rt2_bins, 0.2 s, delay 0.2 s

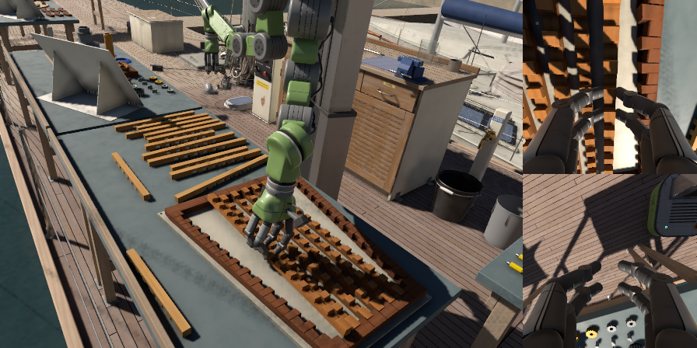R 215 -607 86, 0 0 -100, 0 100 0, 23, tips 18 -19 146, 18 19 146, -18 19 146, -18 -19 146. L 296 621 48, 13 6 -99, 93 33 14, 11, tips 18 13 146, 18 -14 146, -18 -14 146, -18 14 146. Base. Camera 523 1213 633, -27 -81 -52, -96 28 7

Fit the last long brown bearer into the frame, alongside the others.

0 128 128 128 128 128 128 209 128 128 128 128 128 128 128 128 128 128 128 128 129 126 126 127 127 128 254 128 128 128 128 128 128 128 128 128 128 128 128 128 128 128
